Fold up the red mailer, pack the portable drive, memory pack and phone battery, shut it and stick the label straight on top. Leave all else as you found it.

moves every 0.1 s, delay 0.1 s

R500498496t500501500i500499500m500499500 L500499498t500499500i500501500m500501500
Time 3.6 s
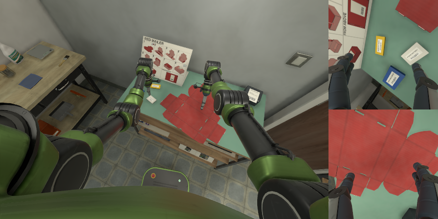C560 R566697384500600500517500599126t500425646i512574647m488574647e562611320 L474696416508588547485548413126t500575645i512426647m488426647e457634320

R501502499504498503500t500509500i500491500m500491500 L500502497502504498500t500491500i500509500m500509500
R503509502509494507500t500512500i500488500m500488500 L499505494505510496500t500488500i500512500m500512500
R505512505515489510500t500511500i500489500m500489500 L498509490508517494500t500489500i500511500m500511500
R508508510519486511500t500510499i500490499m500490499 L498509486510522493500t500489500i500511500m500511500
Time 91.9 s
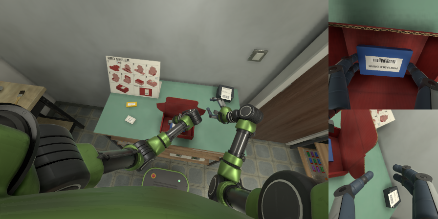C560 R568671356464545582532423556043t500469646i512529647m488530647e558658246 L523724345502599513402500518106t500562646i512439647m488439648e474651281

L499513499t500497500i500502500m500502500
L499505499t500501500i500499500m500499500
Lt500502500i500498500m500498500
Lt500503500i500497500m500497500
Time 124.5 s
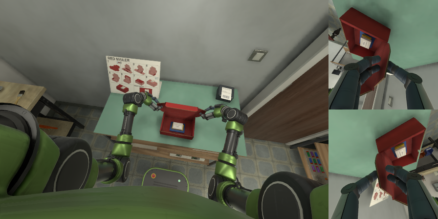C560 R563696355437574524449484416015t500482645i512512647m488515646e557658246 L491696369567574498485516598008t500512646i512487647m488487647e447658267

R499499496i500494500m500496500 L500500496i500505500m500501500
R499499496i500495500m500496500 L500499496i500505500
Rm500495500 L500499497i500505500
R499500497m500495500 Lt500489495i500508496m500510496
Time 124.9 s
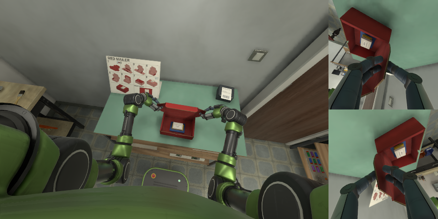C560 R562696354437574525448484416010t500481645i512506647m488511646e557658245 L491696368567574498485516598005t500512645i512492647m488489647e447658266

Rm500495500 Lt500476488i500516491m500520491
Rt500503499i500497498m500499499 Lt500475486i500516490m500522489
Rt500514494i500489494m500492495 Lt500474485i500517490m500524488
Rt500526487i500480489m500483490 Lt500473482i500519488m500526485
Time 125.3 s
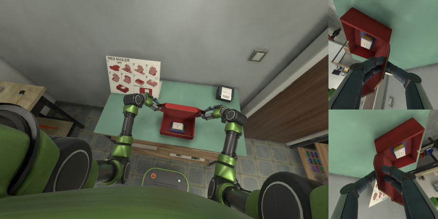C560 R562696353437574525448484416007t500481645i512504647m488506646e557658244 L491696368567574498485516598000t500509644i512497645m488491646e447658266

Rt500527486i500480489m500480489 Lt500471480i500522487m500528484
Rt500523488i500484491m500480489
Rt500525485i500481488m500478487
Rt500528483i500479486m500476485
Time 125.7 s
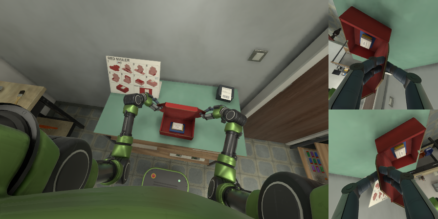C560 R562696353437574524449484416000t500487643i512498644m488505645e557658244 L491696368567574498485516598000t500508643i512497645m488492646e447658266

R498498497500505500500 L500499495499495500500
R495498493499513501500m500475485 L502499490498487499500
R492499489499519502500 L503499486498481498500
R489499487499522503500 L504500483498478498500
R488499488499523504500 L506500484498477497500
